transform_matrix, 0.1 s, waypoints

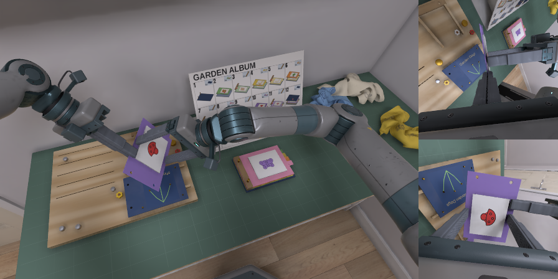R 590 173 984, 34 74 -58, 24 52 82, 101. L 576 234 1025, -24 -52 -82, -34 -75 57, 1. Base. Camera 223 143 1522, 54 -19 -82, -32 -95 1
right matrix: -0.908 0.244 0.342 0.590 0.420 0.523 0.741 0.173 0.002 0.816 -0.577 0.984; gripper: 0.101
left matrix: 0.908 -0.341 -0.245 0.576 -0.420 -0.746 -0.517 0.234 -0.006 0.572 -0.820 1.025; gripper: 0.001
base: 0.000 0.000 0.000

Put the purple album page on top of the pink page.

right matrix: -0.904 0.246 0.349 0.592 0.427 0.522 0.739 0.178 -0.001 0.817 -0.577 0.982; gripper: 0.111
left matrix: 0.908 -0.342 -0.244 0.576 -0.420 -0.746 -0.517 0.234 -0.006 0.572 -0.820 1.025; gripper: 0.000
